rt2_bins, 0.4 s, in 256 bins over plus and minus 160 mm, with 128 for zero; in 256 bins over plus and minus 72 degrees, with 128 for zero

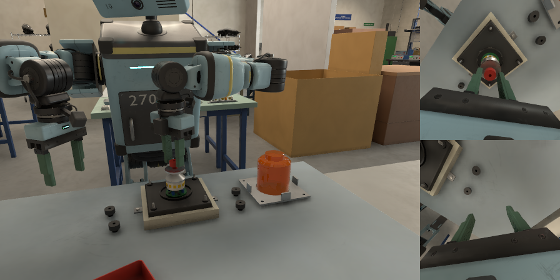R 487 -248 145, 0 0 -100, 81 -59 0, 70. L 458 -2 133, 0 0 -100, 84 54 0, 33. Base. Camera 1122 -93 404, -91 26 -31, 27 96 -1

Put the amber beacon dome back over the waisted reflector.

0 128 128 128 128 128 128 92 128 128 128 128 128 136 165 128 128 128
